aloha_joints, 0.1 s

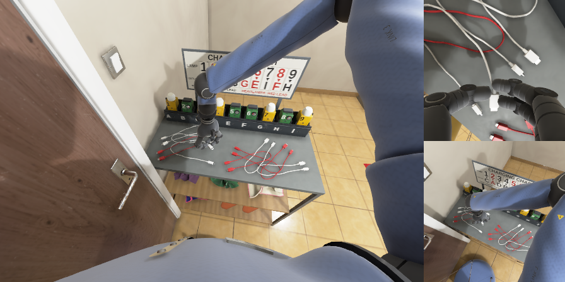R joints 107 11 -127 112 -53 3 -121, 635 36 50, 1 0 -100, 61 -79 0, 5, tips 0 -17 159, 15 5 160, -15 17 160. Torso joints 714. Base. Camera 133 -1 723, 62 2 -79, 3 -100 0
[1.871, 0.186, -2.213, 1.958, -0.926, 0.059, -2.104, 0.03, 0.000, -0.017, 0.159, 0.015, 0.005, 0.160, -0.015, 0.017, 0.160, 0.714, 0.000, 0.000, 0.000]

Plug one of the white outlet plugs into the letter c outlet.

[1.848, 0.182, -2.171, 1.930, -0.980, 0.059, -1.730, 0.00, 0.000, 0.000, 0.149, 0.015, -0.008, 0.152, -0.015, 0.002, 0.153, 0.715, 0.000, 0.000, 0.000]
